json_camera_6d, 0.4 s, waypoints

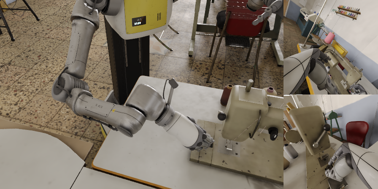R 198 127 710, 64 29 71, 47 59 -66, 8, tips 16 32 134, 17 65 135, 7 47 75, -11 44 67. L 451 -235 793, -62 74 -28, -75 -44 50, 104, tips 9 10 133, 25 -112 135, 6 -113 135, -11 -113 131. Camera 610, -2 -75 -66
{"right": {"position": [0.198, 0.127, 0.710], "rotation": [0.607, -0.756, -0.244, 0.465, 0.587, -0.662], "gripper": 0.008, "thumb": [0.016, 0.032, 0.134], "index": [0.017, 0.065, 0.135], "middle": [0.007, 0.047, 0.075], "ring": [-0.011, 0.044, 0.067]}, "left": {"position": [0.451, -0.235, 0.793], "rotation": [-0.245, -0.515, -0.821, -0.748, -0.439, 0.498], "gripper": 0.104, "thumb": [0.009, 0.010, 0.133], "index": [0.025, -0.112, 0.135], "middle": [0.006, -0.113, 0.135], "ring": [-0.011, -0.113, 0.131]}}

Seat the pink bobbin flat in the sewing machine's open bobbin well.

{"right": {"position": [0.200, 0.139, 0.717], "rotation": [0.607, -0.756, -0.245, 0.460, 0.585, -0.668], "gripper": 0.000, "thumb": [0.016, 0.037, 0.133], "index": [0.018, 0.061, 0.134], "middle": [0.007, 0.047, 0.076], "ring": [-0.011, 0.044, 0.067]}, "left": {"position": [0.450, -0.236, 0.793], "rotation": [-0.246, -0.515, -0.821, -0.747, -0.439, 0.499], "gripper": 0.104, "thumb": [0.009, 0.010, 0.133], "index": [0.025, -0.112, 0.135], "middle": [0.006, -0.113, 0.135], "ring": [-0.011, -0.113, 0.131]}}
